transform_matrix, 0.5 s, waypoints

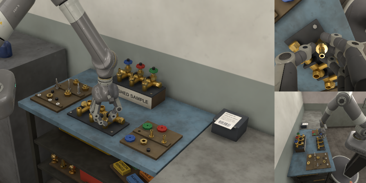R 524 41 58, -1 0 -100, -100 -6 1, 24, tips 0 -21 176, 30 8 175, 0 26 179, -30 9 175. Base. Camera 324 -1283 917, 22 85 -48, 97 -24 2
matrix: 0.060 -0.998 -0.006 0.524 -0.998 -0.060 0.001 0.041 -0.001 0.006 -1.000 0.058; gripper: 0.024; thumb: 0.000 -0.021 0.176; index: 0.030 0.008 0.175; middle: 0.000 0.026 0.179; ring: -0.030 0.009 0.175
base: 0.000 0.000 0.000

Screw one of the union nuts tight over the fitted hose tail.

matrix: -0.566 -0.824 0.003 0.523 -0.824 0.566 0.003 0.039 -0.004 -0.001 -1.000 0.058; gripper: 0.009; thumb: 0.000 -0.008 0.171; index: 0.030 0.009 0.176; middle: 0.000 0.010 0.175
